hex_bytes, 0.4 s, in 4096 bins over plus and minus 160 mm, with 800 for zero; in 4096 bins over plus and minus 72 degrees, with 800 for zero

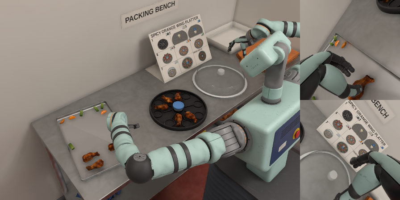R 448 782 1252, 0 100 0, -65 0 76, 81, tips 13 -10 103, 18 89 104, 3 90 105. L -155 962 835, 4 100 -8, 37 -9 -92, 29, tips 12 -19 104, 18 -61 105, 4 -61 105. Base. Camera 1024, -1 66 75, 100 1 0

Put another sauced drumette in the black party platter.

80080080080080080000080080080080080080080080080080B7F7833800800800A2F800800800800800800800800800800800800
